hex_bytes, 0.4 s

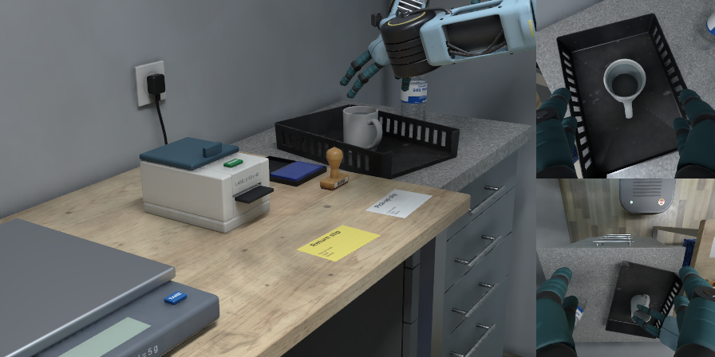R 457 220 1659, 0 100 0, -59 0 -81, 112, tips 19 -66 131, 19 66 131, -19 66 131, -19 -66 131. L 223 377 1713, -22 82 52, 93 0 38, 112, tips 18 66 131, 19 -67 131, -19 -66 131, -19 66 131. Camera 521, -1 32 95, 100 3 0

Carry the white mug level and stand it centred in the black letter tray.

7FB7FF8018008008000008008008008008008008008008008008008007DE7FD7AB80080080000080B80480C80080F805800800800800800800
